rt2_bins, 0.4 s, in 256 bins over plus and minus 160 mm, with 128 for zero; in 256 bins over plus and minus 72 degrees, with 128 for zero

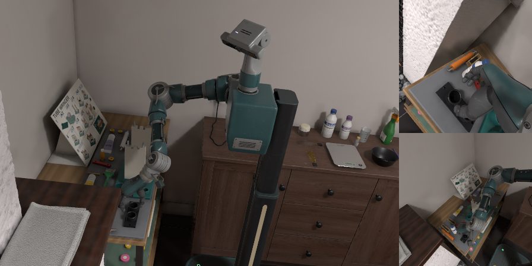R 444 143 88, 0 0 -100, 93 36 0, 53, tips 15 13 125, 24 81 126, 6 81 126, -10 40 66, -21 39 59. Base. Camera 231 1333 1194, -1 -85 -52, -99 -5 10

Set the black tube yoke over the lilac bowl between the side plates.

0 129 128 114 128 128 128 114 128 128 128 128 128 128 128 128 128 128 128 128 128 128 128 128 128 128
